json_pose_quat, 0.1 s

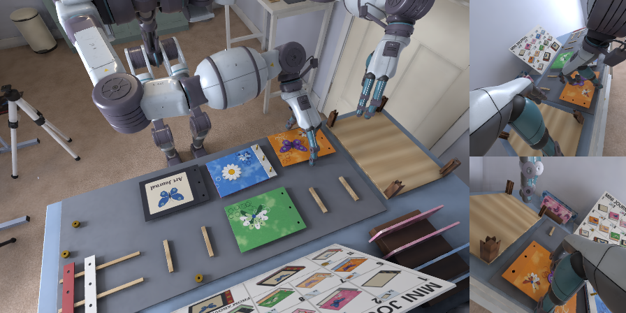R 717 299 827, -1 0 -100, 100 -3 -1, 90, tips 17 -9 153, 30 52 80, 6 151 151. L 733 490 941, -1 0 -100, -72 69 0, 119, tips 22 14 152, 30 -130 154, 6 -130 154. Base. Camera 1129 -100 1449, -56 23 -80, 41 91 -3
{"right": {"position": [0.717, 0.299, 0.827], "rotation": [0.003, -0.716, -0.698, 0.003], "gripper": 0.090, "thumb": [0.017, -0.009, 0.153], "index": [0.030, 0.052, 0.080], "middle": [0.006, 0.151, 0.151]}, "left": {"position": [0.733, 0.490, 0.941], "rotation": [0.003, 0.391, -0.920, -0.001], "gripper": 0.119, "thumb": [0.022, 0.014, 0.152], "index": [0.030, -0.130, 0.154], "middle": [0.006, -0.130, 0.154]}, "base": [0.000, 0.000, 0.000]}

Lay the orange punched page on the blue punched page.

{"right": {"position": [0.717, 0.299, 0.820], "rotation": [0.003, -0.716, -0.698, 0.004], "middle": [0.006, 0.152, 0.151]}}
